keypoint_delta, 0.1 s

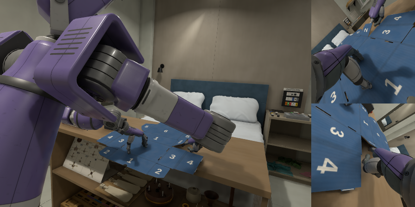R 235 390 851, 28 94 20, -51 -3 86, 0, tips 31 84 82, 27 143 97, 5 40 64, -10 38 59. L -73 375 868, 11 98 17, -81 19 -55, 80, tips 14 2 124, 21 -93 125, 4 -93 125, -12 -94 122. Base. Camera 1192, 1 15 99, 100 -6 0

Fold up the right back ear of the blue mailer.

R502499501500500501500500501t500500503i501501498m500500500r500500500 L508504516488493475482517473t503496501i500500500m500499500r500500500 B500500500
